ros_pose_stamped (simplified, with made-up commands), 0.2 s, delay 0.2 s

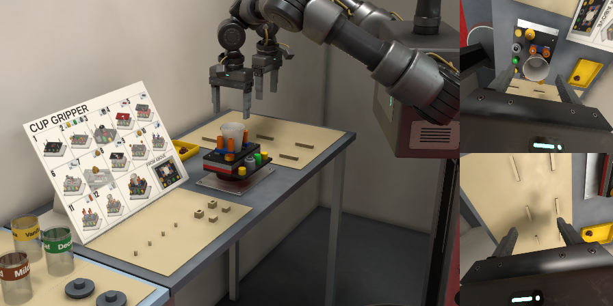R 441 -277 171, 0 0 -100, 49 87 0, 80. L 537 -11 195, 0 0 -100, 88 -48 0, 82. Base. Camera 455 1579 728, 5 -92 -38, -100 -5 0
right_pose: {position: {x: 0.4414, y: -0.2775, z: 0.1706}, orientation: {x: 0.252, y: 0.968, z: 0.000, w: 0.001}}
right_gripper: {position: 0.0800}
left_pose: {position: {x: 0.5366, y: -0.0114, z: 0.1948}, orientation: {x: 0.859, y: 0.512, z: -0.001, w: 0.000}}
left_gripper: {position: 0.0822}
base: {forward: 0.0000, left: 0.0000, turn_left: 0.000}

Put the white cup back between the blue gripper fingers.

right_pose: {position: {x: 0.4418, y: -0.2770, z: 0.1705}, orientation: {x: 0.252, y: 0.968, z: 0.000, w: 0.001}}
left_pose: {position: {x: 0.5615, y: 0.0596, z: 0.2273}, orientation: {x: 0.859, y: 0.512, z: -0.002, w: 0.000}}
left_gripper: {position: 0.1025}
